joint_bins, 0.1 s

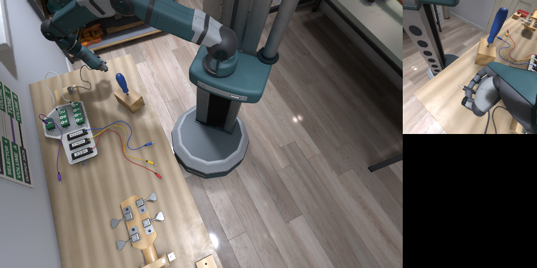R joints 75 60 63 87 -124, 158 -513 875, -51 -2 -86, 47 83 -30, 0, tips 18 36 106, 19 55 108, 6 45 62. Torso joints 620. Base. Camera 697 146 1712, -41 -13 -90, -36 93 3

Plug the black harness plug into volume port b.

123 119 139 113 135 0 129 130 126 129 126 126 128 128 128 128 128 128 128
